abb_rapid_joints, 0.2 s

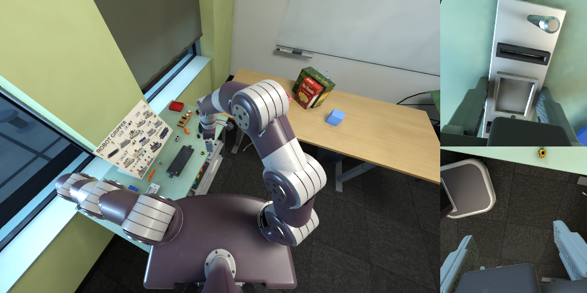R joints -33 26 19 88 0 47 -54, 416 48 317, -1 0 -100, 100 -5 -1, 94. L joints 71 96 0 37 0 47 -72, 231 695 14, 0 0 -100, 0 -100 0, 60. Torso joints 826. Base. Head 0 58. Camera 11 4 907, 53 0 -85, 0 -100 0
T_ROB_R: MoveAbsJ [-33.4,25.8,18.7,88.5,0.1,47.3,-53.7], vmax, fine, tool0;
T_ROB_R: g_MoveTo 94.0;
T_ROB_L: MoveAbsJ [71.5,96.1,0.2,37.2,0.3,46.6,-71.9], vmax, fine, tool0;
T_ROB_L: g_MoveTo 59.5;
Set_torso [825.6];
Set_base [0.0,0.0,0.0];
Set_head [0.1,57.7];

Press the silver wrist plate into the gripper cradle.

T_ROB_R: MoveAbsJ [-33.3,25.7,18.8,88.6,0.2,47.1,-53.8], vmax, fine, tool0;
T_ROB_L: MoveAbsJ [71.6,86.5,4.5,46.6,0.3,42.5,-72.5], vmax, fine, tool0;
T_ROB_L: g_MoveTo 49.5;
